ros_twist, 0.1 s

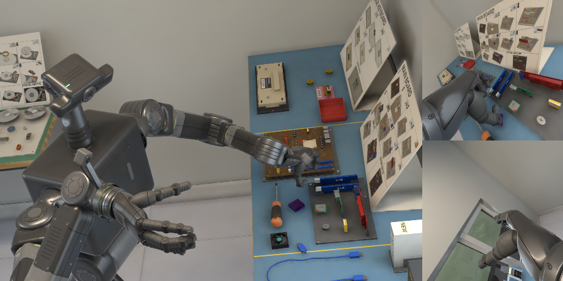R 455 -267 652, 87 49 1, 49 -87 -5, 96, tips 15 -12 123, 21 106 124, 4 106 125, -13 107 122, -28 104 102. L 401 437 132, 18 9 -98, -16 -98 -12, 29, tips 16 -16 109, 16 -77 109, 6 -44 74, -10 -40 66, -21 -39 59. Base. Camera 994 -981 1435, -44 68 -59, 89 43 -16

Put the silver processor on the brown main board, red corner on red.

right_twist: {linear: {x: 0.003, y: -0.003, z: -0.001}, angular: {x: 0.00, y: 0.00, z: 0.00}}
right_gripper: {position: 0.096}
right_thumb: {thumb_x: 0.000, thumb_y: 0.000, thumb_z: 0.000}
right_index: {index_x: 0.000, index_y: 0.000, index_z: 0.000}
right_middle: {middle_x: 0.000, middle_y: 0.000, middle_z: 0.000}
right_ring: {ring_x: 0.000, ring_y: 0.000, ring_z: 0.000}
right_little: {little_x: 0.000, little_y: 0.000, little_z: 0.000}
left_twist: {linear: {x: 0.018, y: -0.004, z: -0.054}, angular: {x: -0.17, y: 0.16, z: 0.45}}
left_gripper: {position: 0.023}
left_thumb: {thumb_x: -0.003, thumb_y: -0.046, thumb_z: -0.007}
left_index: {index_x: 0.008, index_y: 0.037, index_z: -0.005}
left_middle: {middle_x: 0.000, middle_y: 0.002, middle_z: -0.022}
left_ring: {ring_x: 0.000, ring_y: 0.006, ring_z: -0.034}
left_little: {little_x: -0.004, little_y: 0.000, little_z: -0.025}
cmd_vel: {linear: {x: 0.000, y: 0.000}, angular: {z: 0.00}}
